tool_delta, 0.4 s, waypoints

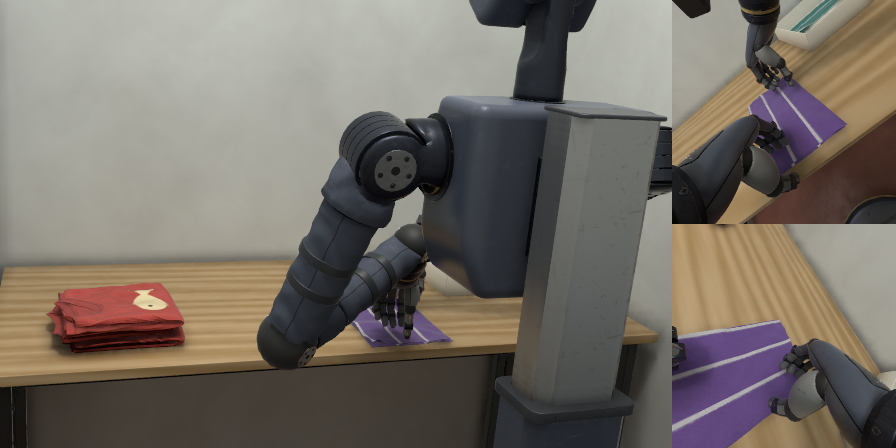R 190 564 1661, 7 99 -13, -82 13 56, 44, tips 15 17 124, 21 76 125, 4 77 125, -12 77 122, -28 79 109. L 173 569 1483, 8 100 -1, 20 -2 -98, 44, tips 15 -17 124, 21 -76 125, 4 -76 125, -12 -77 121, -28 -78 109. Base. Camera 610, 2 24 97, 100 -7 0

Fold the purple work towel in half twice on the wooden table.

R524427503491506522501t500500500i500500500m500499500r500500500l500500500 L458506497497503517501t500500500i500500500m500500500r500500500l500500500 B500500500
